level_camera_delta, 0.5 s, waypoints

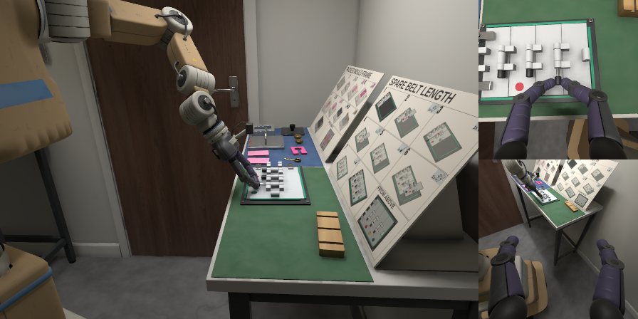R -254 105 191, 60 46 66, 75 -4 -66, 126, tips 0 -74 146, 0 74 147. L 22 322 702, 55 83 -6, -10 0 -99, 7, tips 0 12 145, 0 -12 146. Camera 347, -2 34 94, 100 6 0

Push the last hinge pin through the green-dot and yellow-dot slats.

R500500500500500500500 L518502499500500498493t500494498i500509496
